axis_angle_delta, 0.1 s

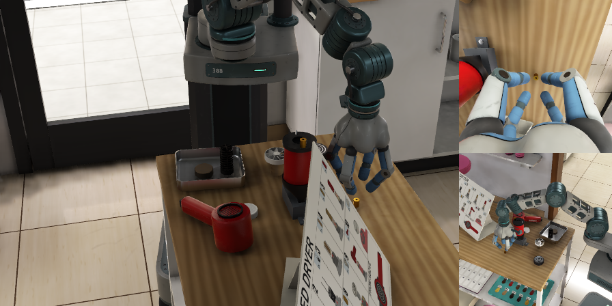R 636 282 66, -1 0 -100, 53 85 0, 37, tips 0 -28 157, 28 0 158, 0 28 158, -28 0 157. Base. Camera 1844 56 901, -84 -2 -53, -1 100 -3

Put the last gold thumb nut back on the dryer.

position: 0.0 0.1 -1.5; rotation: 0.01 -0.09 1.00 0.8; gripper: 3.7; thumb: 0.0 0.0 0.0; index: 0.0 0.0 0.0; middle: 0.0 0.0 0.0
base: 0.0 0.0 0.0
